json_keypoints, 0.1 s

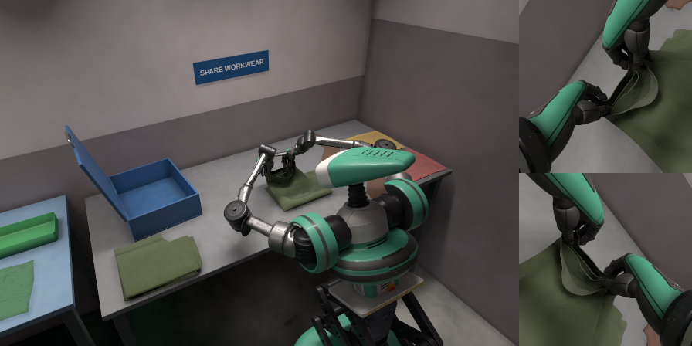R 661 -54 89, -1 -4 -100, 95 31 -2, 0, tips 16 56 122, 21 70 126, 4 67 125, -12 62 122, -27 65 109. L 663 69 87, 0 4 -100, -92 39 1, 0, tips 17 -56 122, 22 -70 125, 4 -62 125, -12 -60 122, -27 -62 109. Base. Camera -554 701 1003, 75 -36 -55, -46 -89 -4
{"right": {"points": [662.4, -50.1, 209.1, 651.9, -57.6, 89.4, 671.0, -51.4, 89.0], "thumb": [16.0, 55.5, 121.7], "index": [20.6, 69.9, 125.7], "middle": [3.8, 67.0, 125.0], "ring": [-12.4, 62.4, 121.8], "little": [-27.3, 64.6, 109.4]}, "left": {"points": [663.0, 64.5, 206.6, 653.8, 72.8, 86.8, 672.2, 65.0, 86.6], "thumb": [16.6, -55.6, 121.6], "index": [21.5, -70.0, 125.1], "middle": [3.8, -61.6, 124.9], "ring": [-12.2, -60.0, 121.7], "little": [-27.2, -62.1, 109.5]}, "base": [0.0, 0.0, 0.000]}

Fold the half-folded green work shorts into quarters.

{"right": {"points": [678.9, -50.9, 188.6, 667.4, -58.8, 69.0, 686.4, -52.6, 68.4], "thumb": [19.2, 79.5, 107.7], "index": [20.1, 51.4, 120.4], "middle": [4.4, 59.5, 122.5], "ring": [-12.4, 62.6, 121.8], "little": [-27.2, 65.0, 109.4]}, "left": {"points": [678.5, 63.4, 186.1, 667.9, 72.1, 66.4, 686.3, 64.4, 65.9], "thumb": [18.6, -78.4, 108.5], "index": [20.3, -51.9, 120.0], "middle": [4.4, -53.8, 121.1], "ring": [-12.2, -60.4, 121.8]}, "base": [-0.1, -0.1, 0.000]}
